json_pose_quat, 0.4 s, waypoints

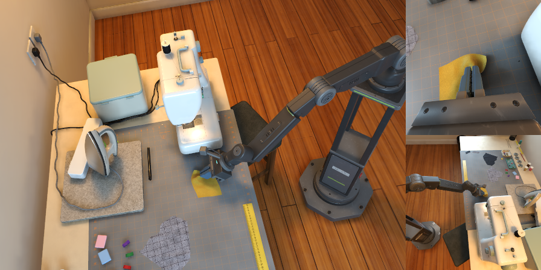R 382 633 766, 56 49 -67, 65 -76 0, 2. Camera -83 1125 2003, 38 -42 -82, -81 -58 -8
{"arm": {"position": [0.382, 0.633, 0.766], "rotation": [0.143, -0.856, -0.318, -0.382], "gripper": 0.002}}

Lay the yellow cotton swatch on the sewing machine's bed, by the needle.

{"arm": {"position": [0.384, 0.621, 0.831], "rotation": [0.141, -0.857, -0.304, -0.390], "gripper": 0.000}}
